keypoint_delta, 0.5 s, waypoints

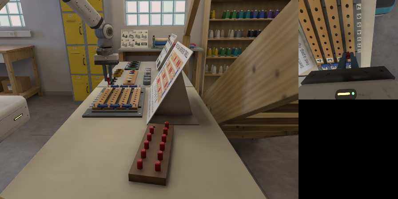R -207 254 985, 0 100 0, -100 0 2, 13. Camera 348, 0 35 94, 100 1 0

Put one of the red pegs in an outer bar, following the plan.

R490526521487499502512499501
